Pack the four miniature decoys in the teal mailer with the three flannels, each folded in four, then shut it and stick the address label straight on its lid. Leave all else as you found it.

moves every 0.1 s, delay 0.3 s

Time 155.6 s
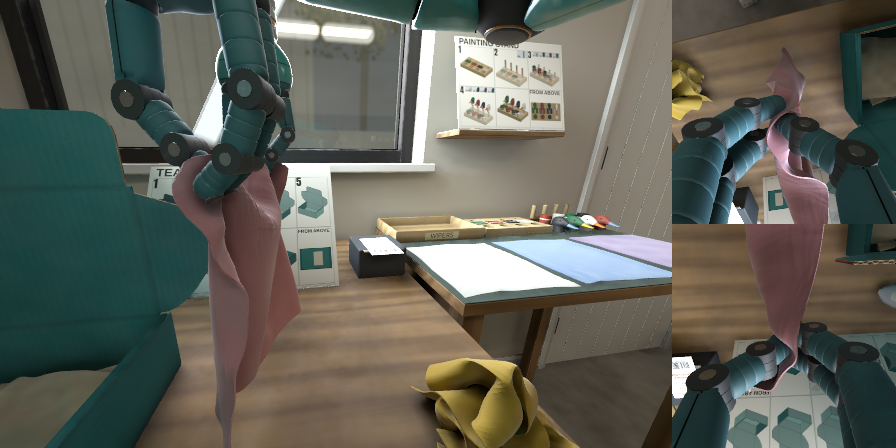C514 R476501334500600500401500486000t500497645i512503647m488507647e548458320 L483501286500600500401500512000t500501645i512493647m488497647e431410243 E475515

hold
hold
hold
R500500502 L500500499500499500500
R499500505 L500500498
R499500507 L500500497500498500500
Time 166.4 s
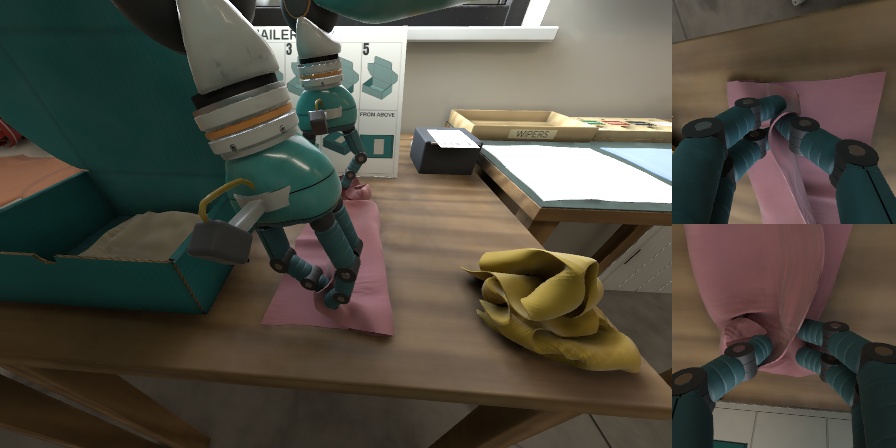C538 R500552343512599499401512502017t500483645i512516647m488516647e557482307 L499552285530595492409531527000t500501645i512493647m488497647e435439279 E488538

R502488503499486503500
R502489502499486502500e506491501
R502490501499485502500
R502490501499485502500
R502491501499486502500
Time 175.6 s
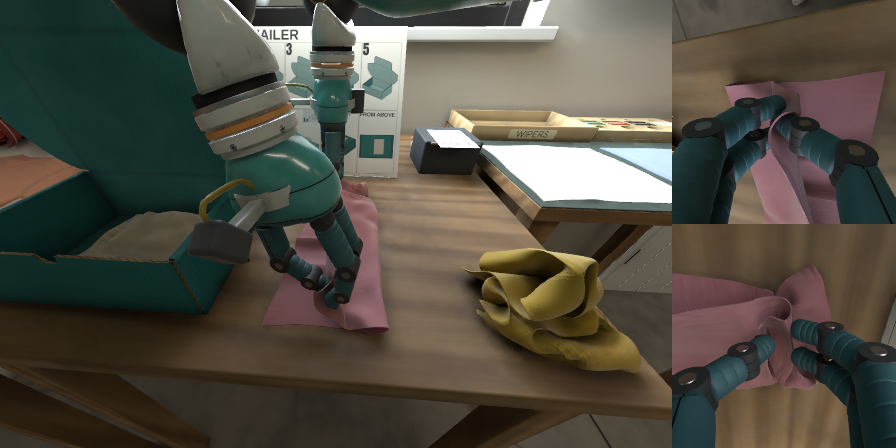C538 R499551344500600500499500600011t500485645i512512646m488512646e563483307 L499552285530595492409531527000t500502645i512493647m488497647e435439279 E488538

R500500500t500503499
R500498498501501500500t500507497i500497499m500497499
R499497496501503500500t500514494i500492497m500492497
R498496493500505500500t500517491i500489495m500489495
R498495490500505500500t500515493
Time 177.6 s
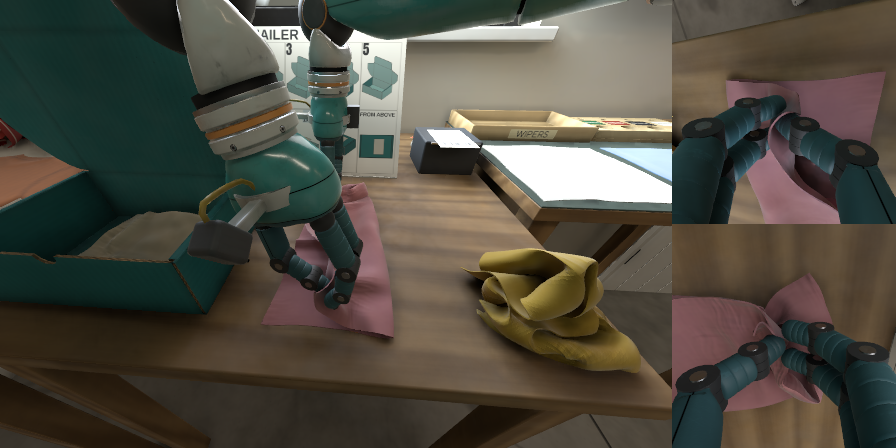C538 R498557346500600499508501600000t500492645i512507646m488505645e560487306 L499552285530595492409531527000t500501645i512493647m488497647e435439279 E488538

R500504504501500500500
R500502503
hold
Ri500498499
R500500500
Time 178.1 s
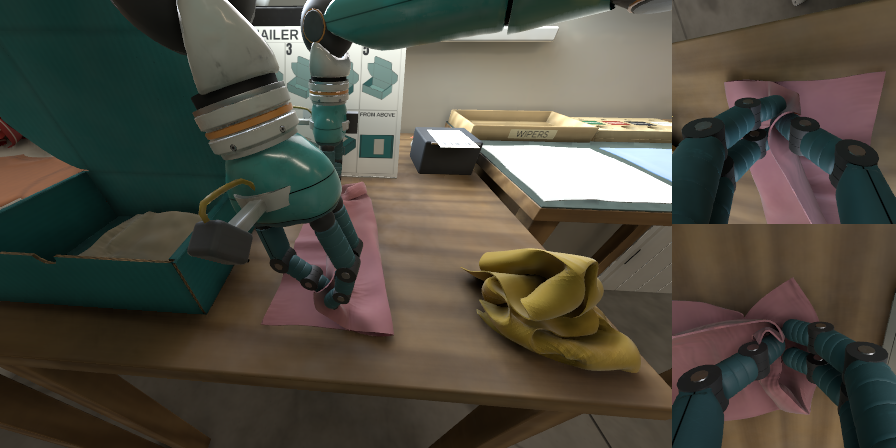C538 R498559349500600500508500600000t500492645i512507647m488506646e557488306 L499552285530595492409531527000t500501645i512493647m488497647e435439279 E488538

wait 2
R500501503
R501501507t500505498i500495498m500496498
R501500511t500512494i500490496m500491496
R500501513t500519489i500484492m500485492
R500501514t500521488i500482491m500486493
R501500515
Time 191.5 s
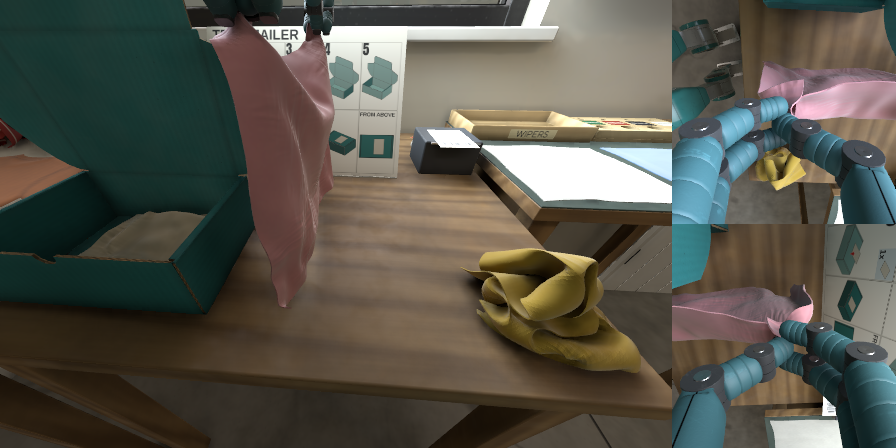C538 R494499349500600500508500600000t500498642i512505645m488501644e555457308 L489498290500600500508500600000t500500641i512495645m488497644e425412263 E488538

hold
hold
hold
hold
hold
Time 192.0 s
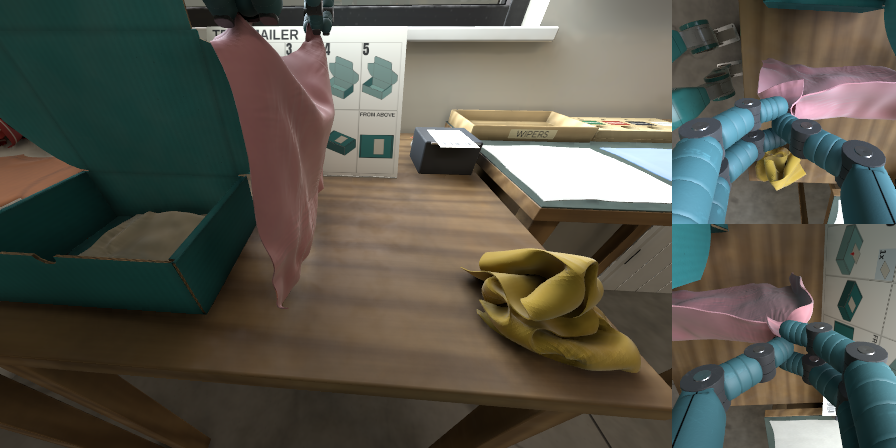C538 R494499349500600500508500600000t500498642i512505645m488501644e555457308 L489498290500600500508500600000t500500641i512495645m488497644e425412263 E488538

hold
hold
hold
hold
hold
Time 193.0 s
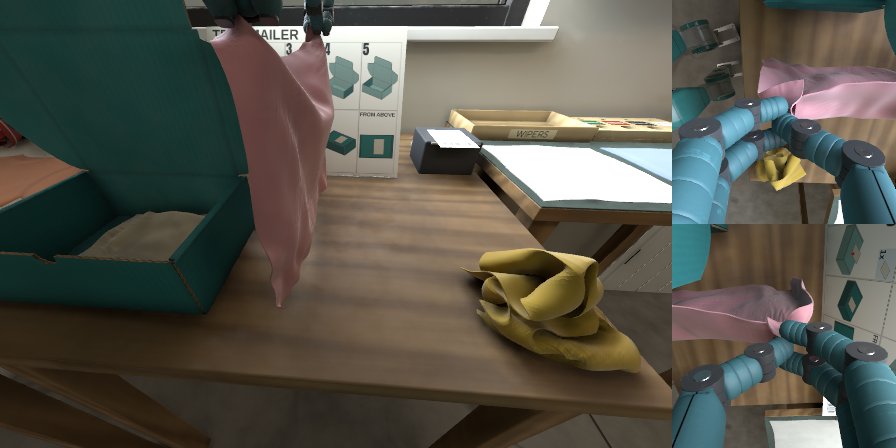C538 R494499349500600500508500600000t500498642i512505645m488501644e555457308 L489498290500600500508500600000t500500641i512495645m488497644e425412263 E488538

hold
hold
hold
R496501504 L496501499
R494503507 L494504499
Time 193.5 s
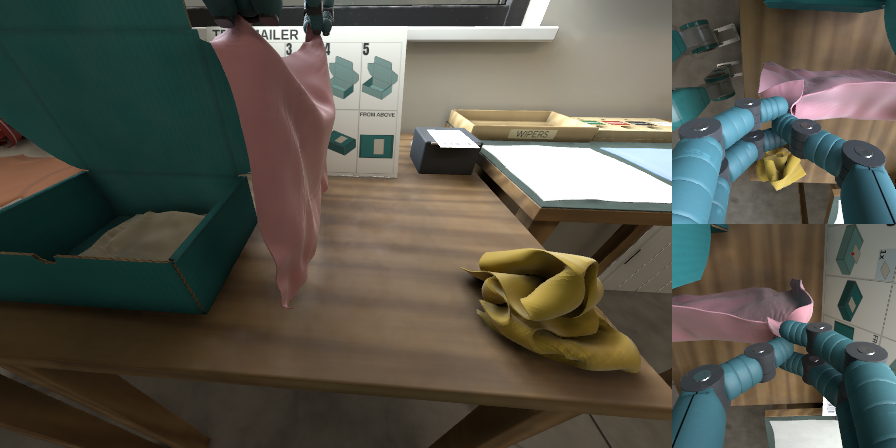C538 R494499349500600500508500600000t500498642i512505645m488501644e555457308 L489498290500600500508500600000t500500641i512495645m488497644e425412263 E488538

R496509507 L496509499
R503514505 L502514499
R510516502 L510516499
R515516500 L514516499
R516515499 L516516499
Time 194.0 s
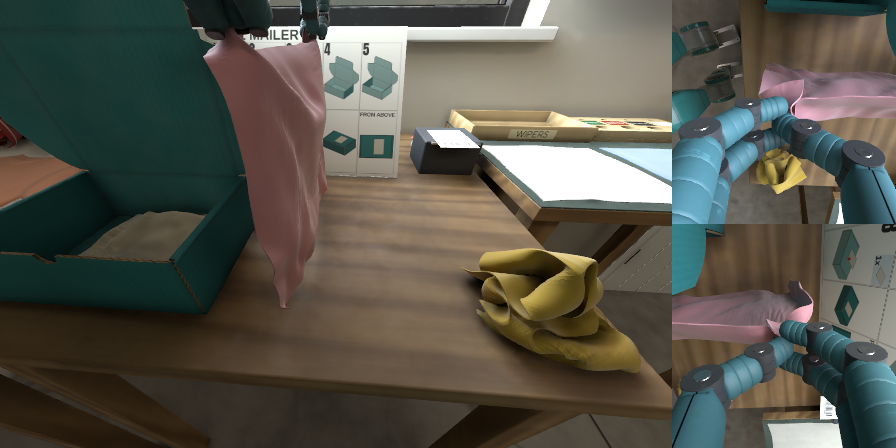C538 R492501351500600500508500600000t500498642i512505645m488501644e552457308 L488500290500600500508500600000t500500641i512495645m488497644e424413263 E488538

R516515499e518506500 L516515499
R516515499e518505500 L516515499
R516515499 L517515499
R517517498 L516516498
R517514499 L516514499
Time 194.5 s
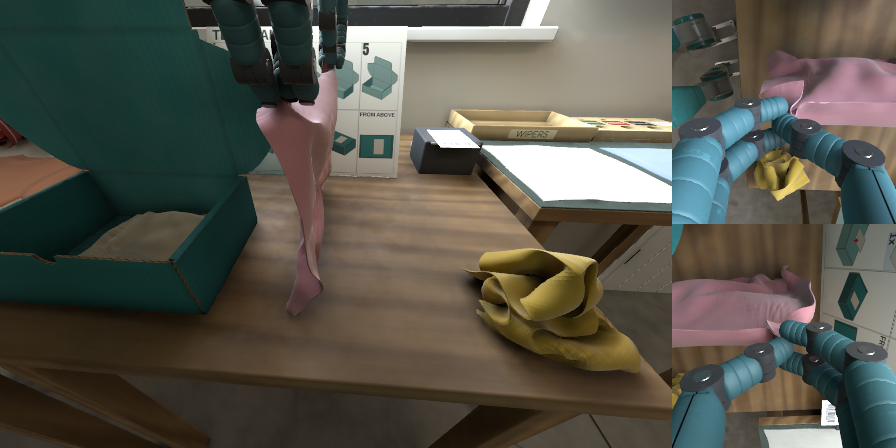C538 R497509352500600500508500600000t500498642i512505645m488501644e557461309 L491508290500600500508500600000t500500641i512495645m488497644e428415269 E488538

R516514499 L516514499
R516515498 L516515498
R517515498 L517515499
R516515499 L517515499
R517514499 L516515499e519506503
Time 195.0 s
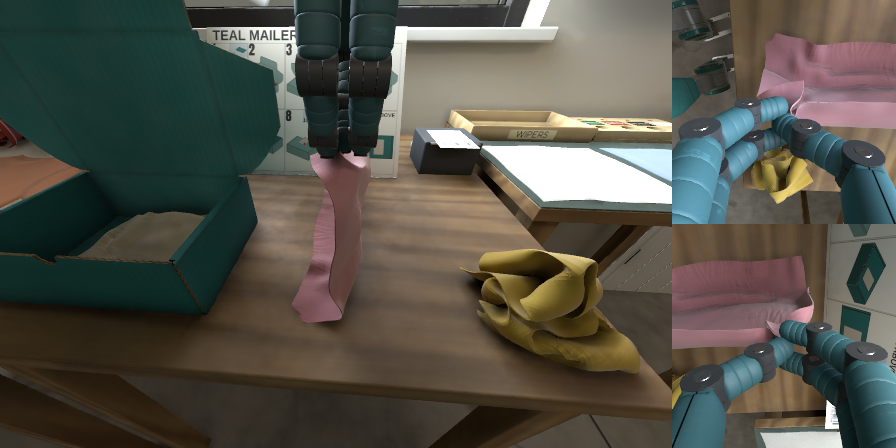C538 R508518351500600500508500600000t500498642i512505645m488501644e569467308 L503517288500600500508500600000t500500641i512495645m488497644e441421272 E488538

R517515499 L516515498e520508503
R517515499 L517514499
R516515499 L517514499
R516515498 L516515499
R516514498 L516515498
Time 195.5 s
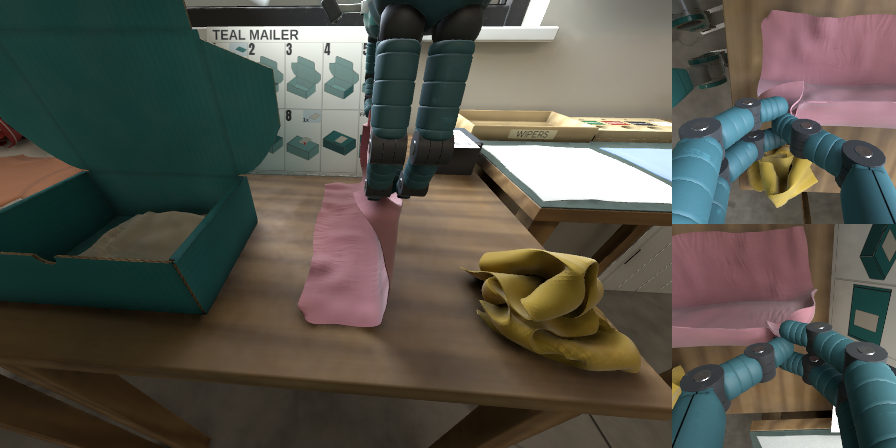C538 R517526350500600500508500600000t500498642i512505645m488501644e578471307 L512525288500600500508500600000t500500641i512495645m488497644e451425274 E488538

R515513499 L515513499
R514512499 L514512499
R510509500 L510509499
R506506500 L506506499
R503503499 L503503500
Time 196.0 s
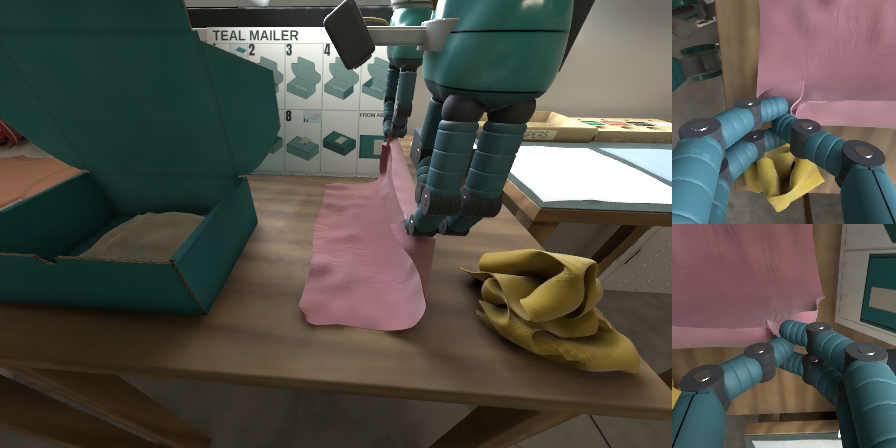C538 R526534349500600500508500600000t500498642i512505645m488501644e585474304 L521533287500600500508500600000t500500641i512495645m488497644e460432276 E488538

hold
hold
hold
hold
hold
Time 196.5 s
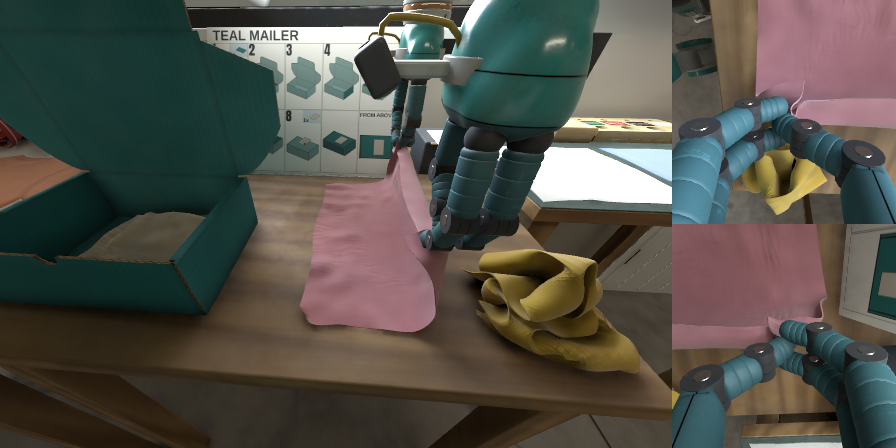C538 R529536349500600500508500600000t500498642i512505645m488501644e588476303 L524536287500600500508500600000t500500641i512495645m488497644e464434276 E488538

R495501501 L495501500
R489503501 L489503501
R483505501 L483505502
R480506502 L480506502
R479508502 L480508501
R480510502e481503505 L480510501
R481512502 L481512501
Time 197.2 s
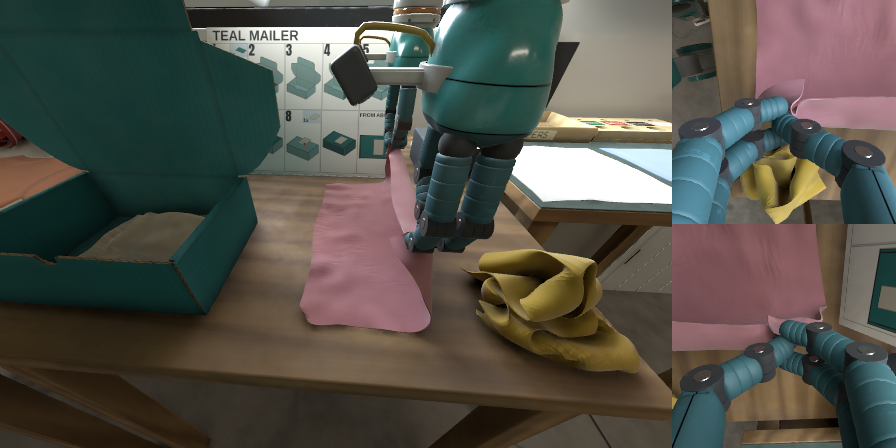C538 R522537350500600500508500600000t500498642i512505645m488501644e581476305 L517536288500600500508500600000t500500641i512495645m488497644e457433278 E488538

R481513502 L480513502
R482513501 L482513501
R482513501 L482514502
R483515501 L483515501
R484516502 L484516501
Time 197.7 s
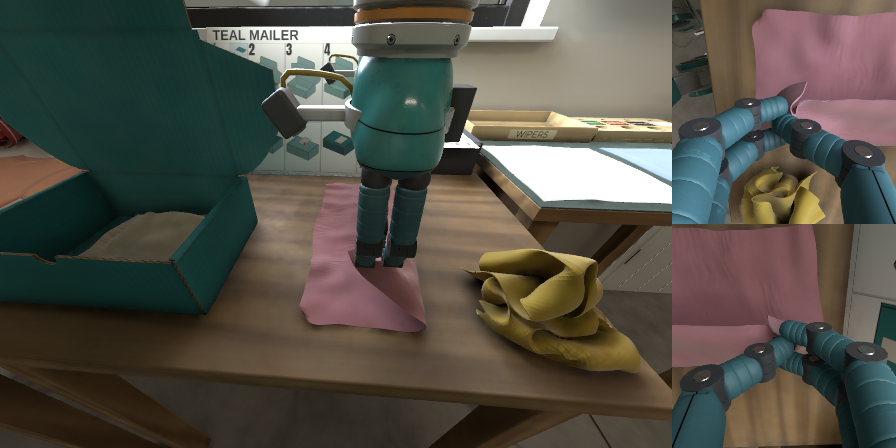C538 R514543350500600500508500600000t500498642i512505645m488501644e574479306 L509542288500600500508500600000t500500641i512495645m488497644e454435278 E488538

R485517502 L485517501
R485517501 L485517501
R487517501 L487516501e499506502
R489515501 L489514501
R492511500 L492511500
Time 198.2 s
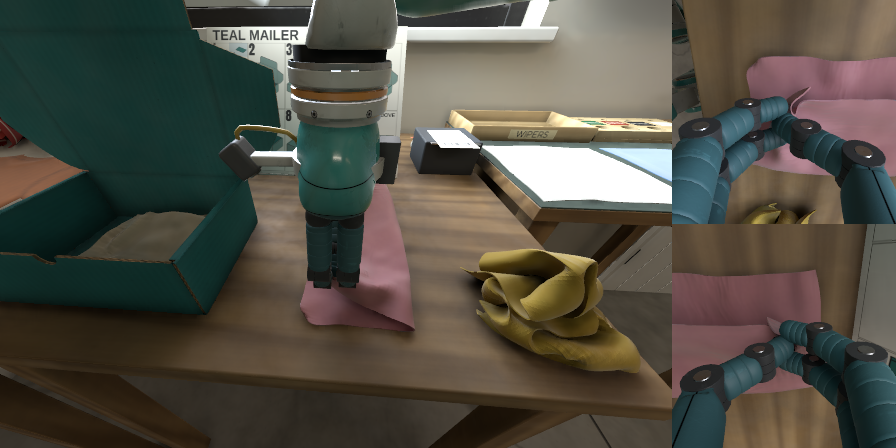C538 R505551351500600500508500600000t500498642i512505645m488501644e565484307 L500551289500600500508500600000t500500641i512495645m488497644e449438280 E488538

R495507500 L494508500
R497504500
R499502500
hold
hold
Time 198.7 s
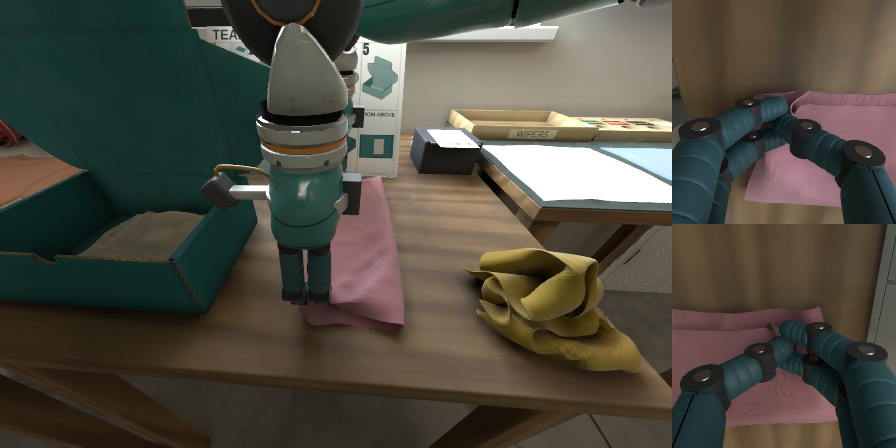C538 R500558351500600500508500600000t500498642i512505645m488501644e558487306 L495557289500600500508500600000t500500641i512495645m488497644e448441281 E488538

R500497500 L500498500
R499495501 L499495500
R499492501 L498492500
R498491501 L498491499
R498490501 L498491499
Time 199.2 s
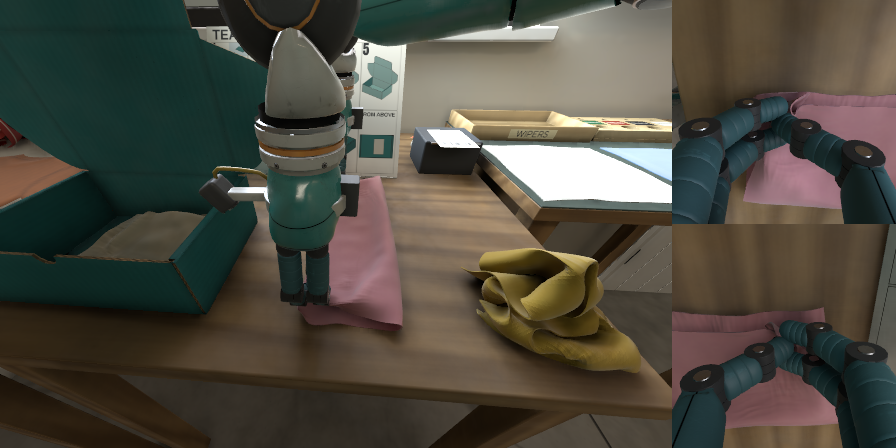C538 R500558351500600500508500600000t500498642i512505645m488501644e558487306 L495557289500600500508500600000t500500641i512495645m488497644e448441281 E488538

R497491501 L497491499
R495496500m500490495 L496496501
R494502499 L495503502
R496507498 L496508503
R498509497 L498508505
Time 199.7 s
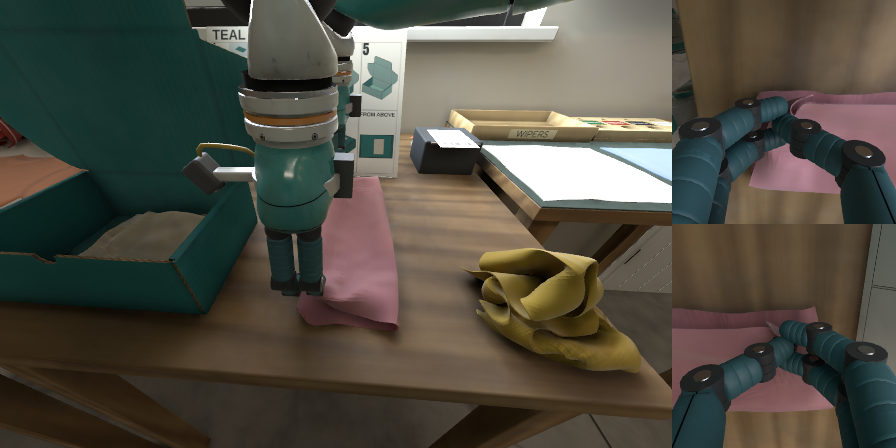C538 R499553352500600500508500600000t500498642i512505645m488501644e557485306 L493552289500600500508500600000t500500641i512495645m488497644e446437280 E488538

R499509494 L500508506
R499507493e503501499 L501508506
R500506493t500513492e504500500 L501506506
R500505493 L501505506
R500505494 L500504505
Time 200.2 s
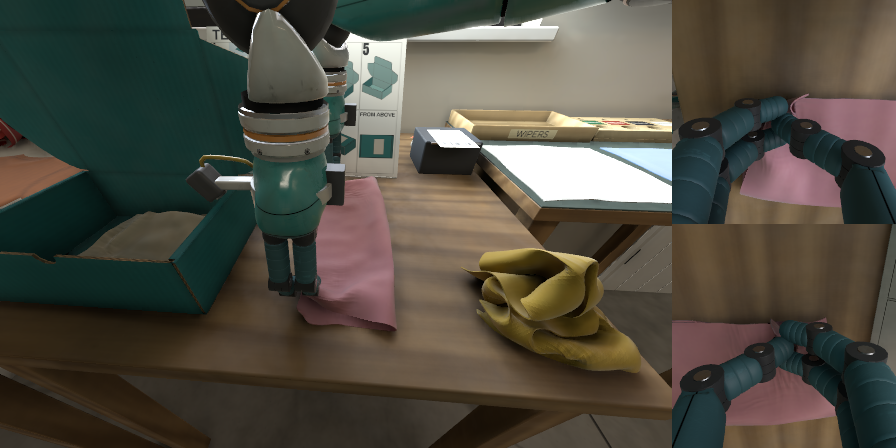C538 R497557350500600500508500600000t500498642i512505645m488501644e556487306 L492556291500600500508500600000t500500641i512494645m488497644e445440281 E488538

R500502497 L500502504
hold
hold
L500500501
hold
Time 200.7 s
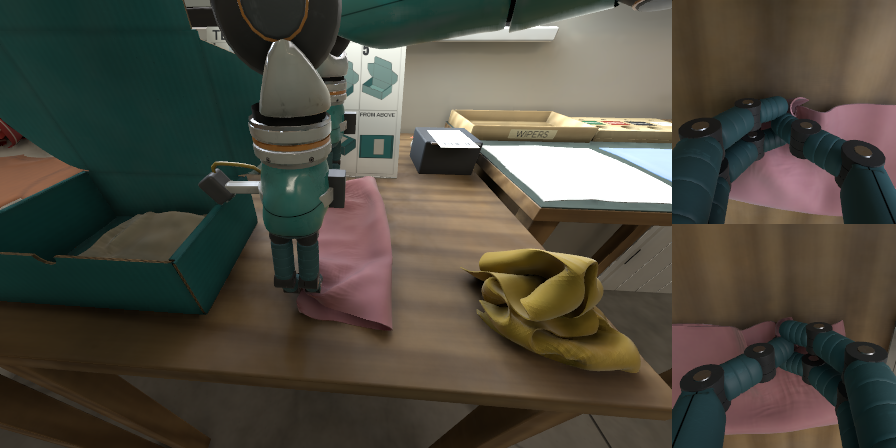C538 R497559347500600500508500600000t500498642i512505645m488501644e557488306 L492558294500600500508500600000t500500641i512494645m488497644e445443281 E488538

R500500501 L500500500
R500501504 L500501496
R500501508 L499501492
R501501510 L499501489
R501500510t500513493 L499500489i500514493
R500500507t500508496i500491496m500495497 L499500493t500494497i500510496m500506498
R500500505t500497501i500500499m500504501 L500500496t500505502i500501500m500497501
R500500504t500487503i500509501m500513502 L500501497t500515504i500491501m500489502
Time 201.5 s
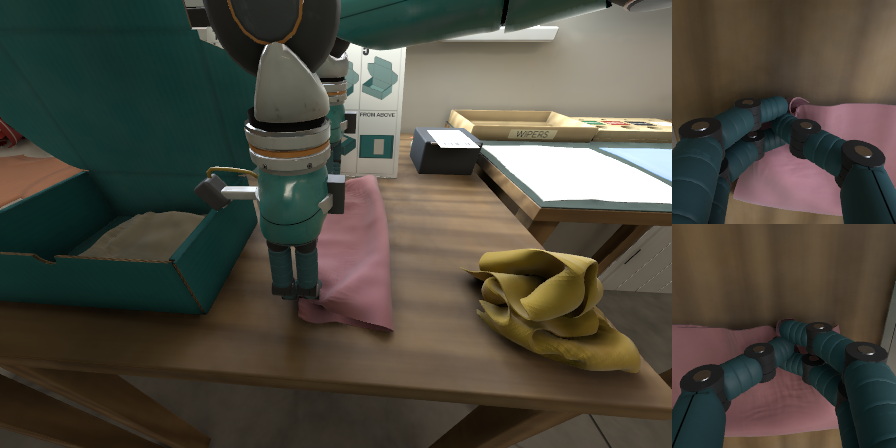C538 R497559350500600500508500600000t500498642i512505645m488501644e556488306 L492559291500600500508500600000t500500641i512494645m488497644e446442281 E488538

R500500504t500488504i500508502m500510503 L500501497t500513504i500493501m500492502
R500500503t500481504i500514501m500517503 L500500497t500516503i500487501m500487502
R500500503t500492502i500507501m500512502 L500499496t500506501i500495501m500495501
R500500504t500491500i500508500m500516501 L500500496t500509500i500491500m500491500
R500500504t500498500i500503500 L500500497t500503500i500496500m500496500
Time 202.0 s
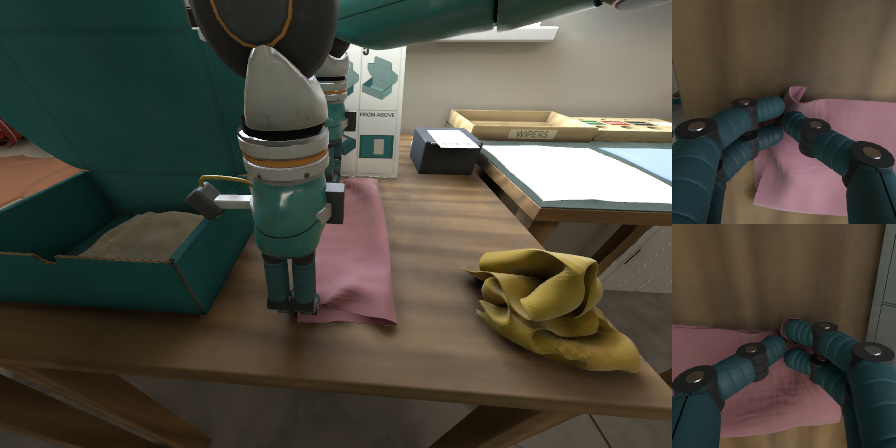C538 R497560353500600500508500600003t500490644i512511646m488509645e553487306 L492559288500600500507500600003t500510644i512490646m488490646e446441281 E488538

R500500503t500494500i500507500m500515500 L499500497t500508500i500492500m500492500
R501500503t500496500 L499500497i500496500m500495500
Rt500494500i500508500m500513500 Lt500508499i500494500m500493500
R500501501m500508500 L500500499t500506499
Ri500502500m500499500 Lt500502500
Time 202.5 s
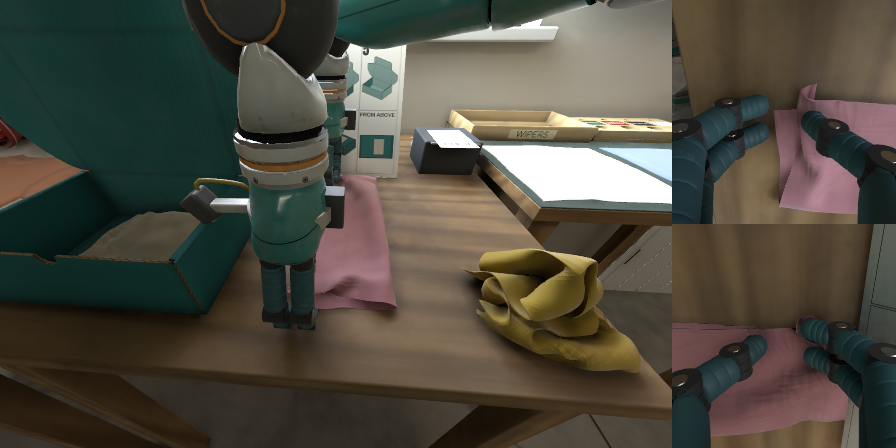C538 R497559355500600500508500600027t500478646i512521647m488524646e552487305 L492559287500600500508500600025t500522646i512480647m488481646e447441281 E488538

R500499501t500498500 L500499499i500497500m500498500
R500493501t500502499m500501500 L500493499i500498500
R501485500t500506499i500496499m500499500 L501486500t500502500i500496500m500496500
R503477499t500510497i500493498m500496499 L502478501
R506473497499499500500t500499500i500499500m500497500 L503475502
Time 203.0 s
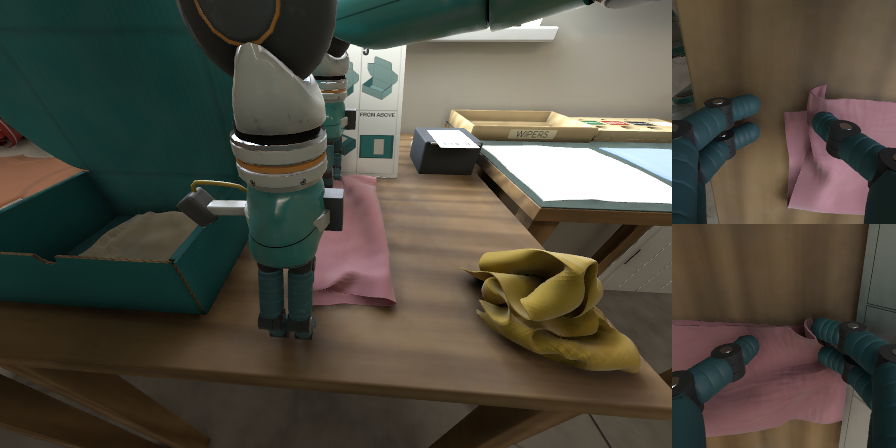C538 R498559355500600500508500600041t500473646i512527647m488532646e551487305 L492559286500600500508500600038t500529645i512474647m488474647e447440281 E488538

R512473494500497500500m500496501 L504476506
R517476491500496500500m500496501 L506481510
R518479491499496500500t500497501e527487502 L508484512
R516481492499496500500i500501500 L507487511
R512486494500497500500 L505490509
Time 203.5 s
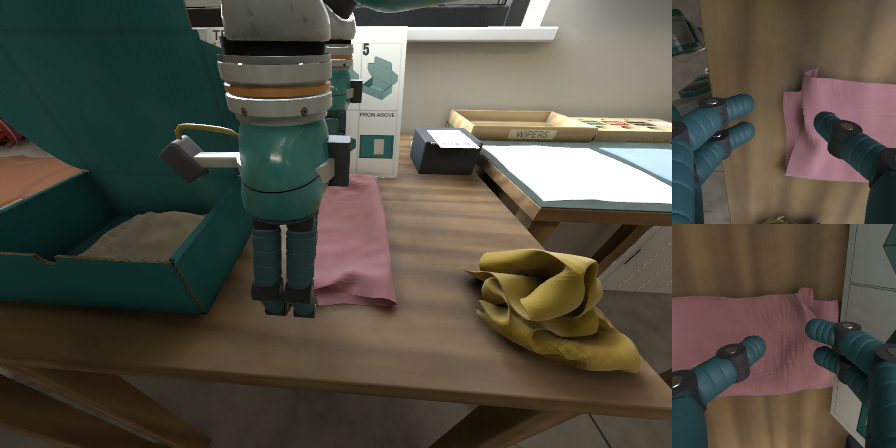C538 R500548354500600500506500600034t500476645i512524646m488530646e558482307 L493548287500600500508500600043t500531645i512471647m488470647e444433278 E488538

R508491495500498500500 L503493505
L502496503
R501499499
R500500500
hold
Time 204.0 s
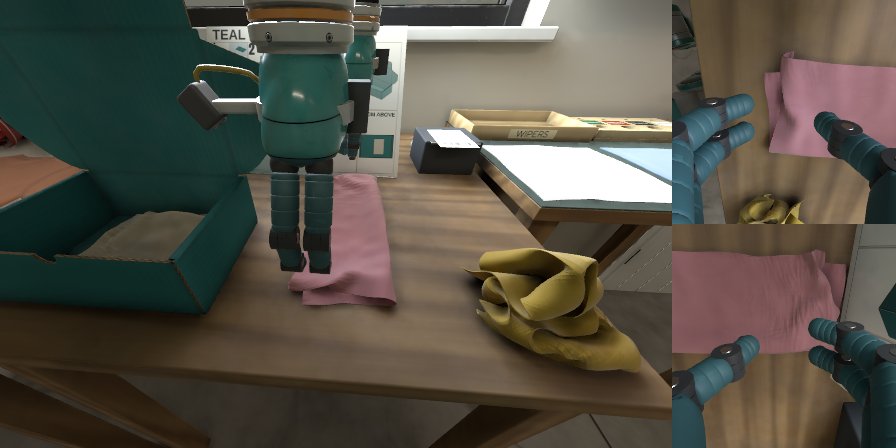C538 R508539350500600500500500600036t500473646i512526647m488526647e569477308 L496541292500600500508500600044t500531645i512470647m488470647e443432278 E488538

R502499500t500501500i500499500m500499500 Lt500502500i500498500m500498500
R508498499500499500500 L502501503
R515495498 L504502507500501500500i500498500
R523493497500498500500 L506502510
R529490495500497500500 L507502513500501500500
R532489494499497500500 L508503514500501500500
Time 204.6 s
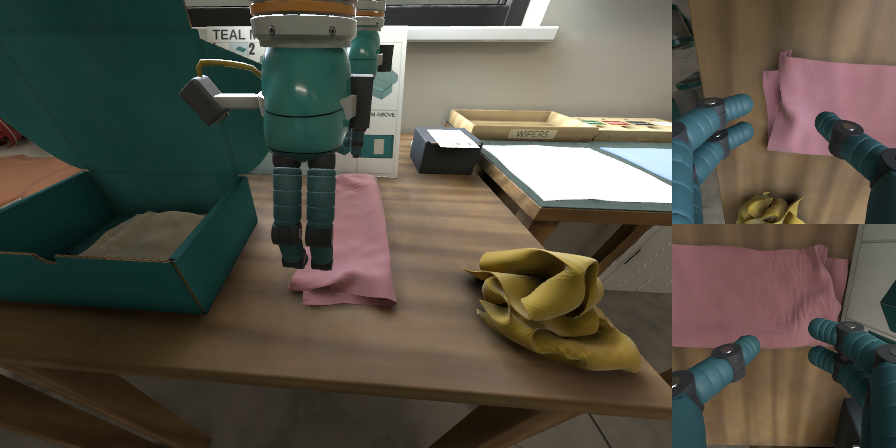C538 R509538350500600500499500600035t500474646i512525647m488526647e571477307 L496541293500600500508500600046t500532645i512469647m488469647e443432278 E488538

R532489495499497500500 L509503514
R531490495 L508503514500501500500
R531490494500498501500m500499500 L507503515t500501500i500499500m500498500
R531490493499497504500t500504499i500497499m500497499 L507504517501502500500
R532489493499497506500t500502500i500498500m500498500 L508505518m500499500
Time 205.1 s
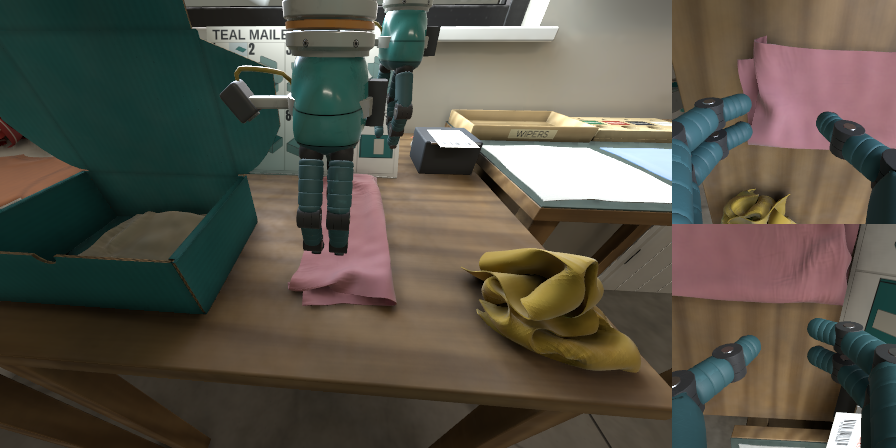C538 R524533348500600500494500600034t500474645i512525647m488525647e585474305 L500542299500600500510500600047t500533645i512468647m488468647e445437280 E488538

R531489492499497509500t500504499i500497499m500496499e536490480 L507506519500501500500t500501500i500499500
R529489491498497512500t500499500i500501500m500501500 L506507520500501500500
R527490490497497514500t500499500i500500501m500500501 L505507521
R525492490497497514500i500500501m500501501 L505508520500501500500
R525492491498498515500 L505507521500501500500
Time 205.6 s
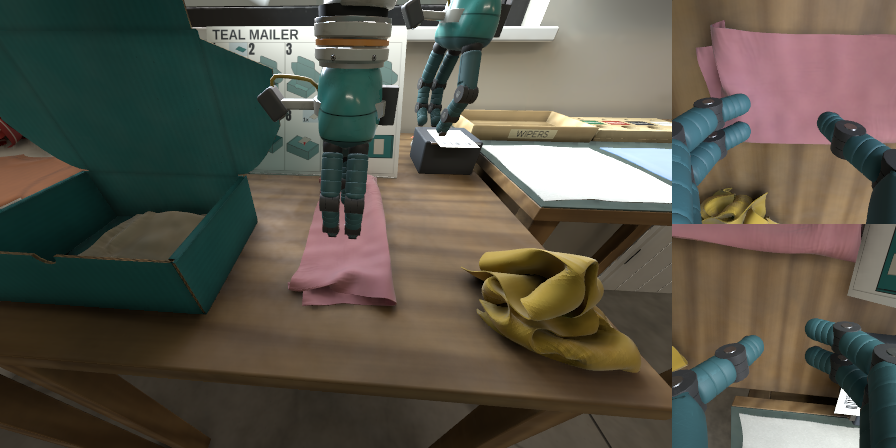C538 R541527344491600499489500599030t500476645i512523646m488523646e603470297 L504545308500600500512500599049t500534645i512468647m488467647e449444282 E488538

R524491491498498515500m500499500 L505508520500502500500
R525491490498497515500t500503500i500497499m500496499 L504510521
R525490490498497513500t500501501i500499500m500499500 L504513520501501500500
R519492492498499508500 L502518515
R511495494499500503500m500501500 L501522510
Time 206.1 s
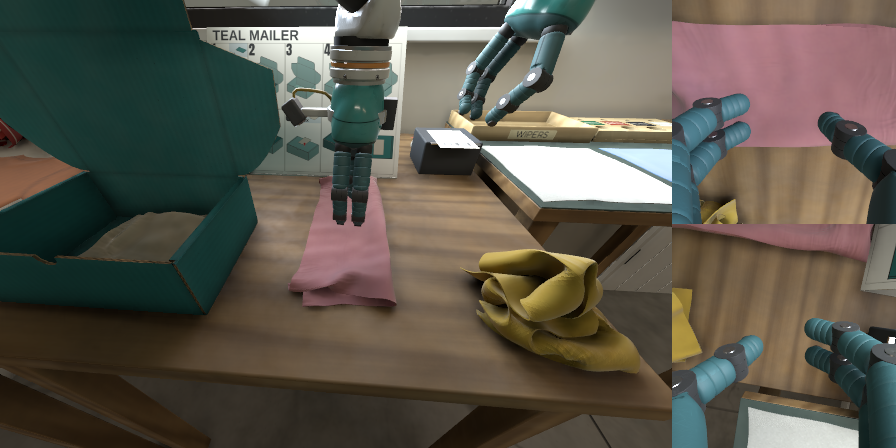C538 R554522338465594494484500599030t500476645i512523647m488523647e620468283 L507549319500600499514501599050t500534645i512467647m488467647e453454283 E488538

R505498497 L499520505
L500514502
L500507500
hold
hold
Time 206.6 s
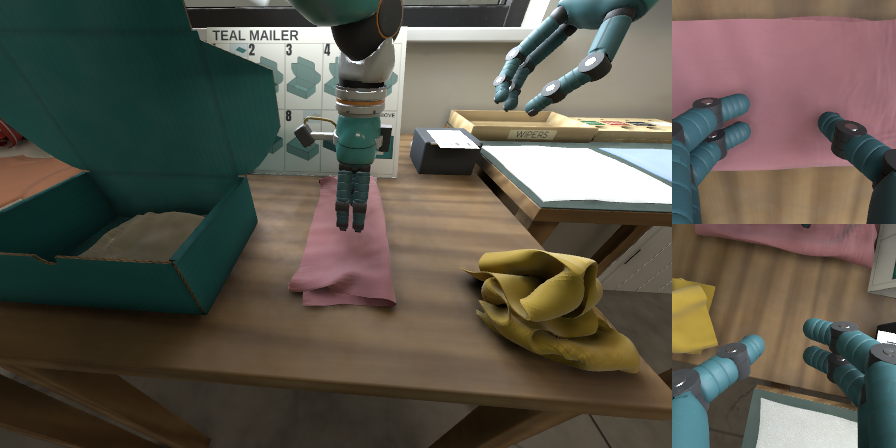C538 R562519335454588492482500598028t500477646i512522647m488522647e626465275 L508558326500600500515500599050t500534645i512467647m488467647e458465283 E488538

hold
Lt500496500i500504500m500504500
Lt500495500i500505500
Lm500505500
Lt500495500i500505500m500504500
Lt500495500i500505500m500504500
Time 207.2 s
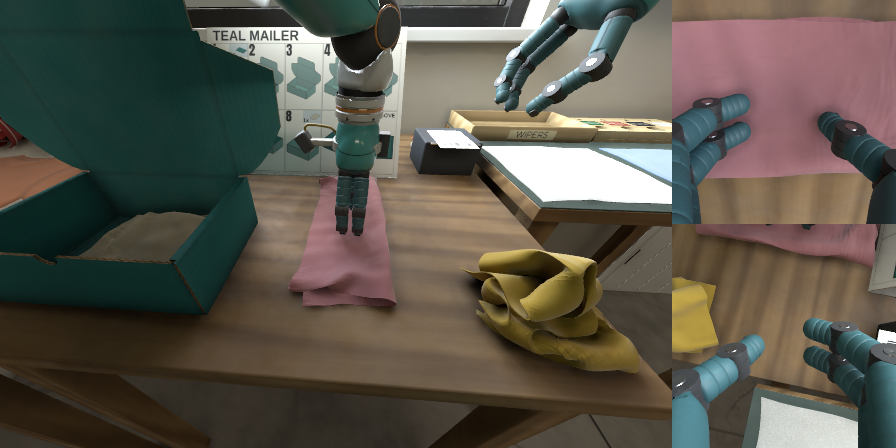C538 R562519335454588492482500598029t500477646i512522647m488522647e626465275 L508560327500600500515500599048t500533645i512468646m488468646e458466283 E488538

Lt500495500m500504500
Lt500495500i500505500m500504500
Lt500495500i500505500m500504500
Lt500495500m500504500
Lt500495500i500504500m500504500
